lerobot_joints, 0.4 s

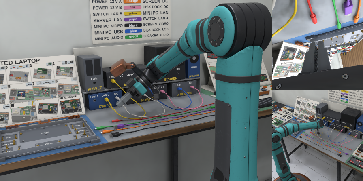R joints 10 -4 116 54 74 -106, 623 79 79, 18 75 -63, -97 22 0, 3. Camera -426 499 415, 88 -42 -24, -44 -90 -4
{"j1.pos": 9.7, "j2.pos": -4.1, "j3.pos": 116.2, "j4.pos": 53.8, "j5.pos": 73.6, "j6.pos": -105.9, "grip.pos": 3}

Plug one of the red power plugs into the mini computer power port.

{"j1.pos": 9.3, "j2.pos": -2.6, "j3.pos": 118.3, "j4.pos": 54.4, "j5.pos": 72.3, "j6.pos": -109.6, "grip.pos": 18}
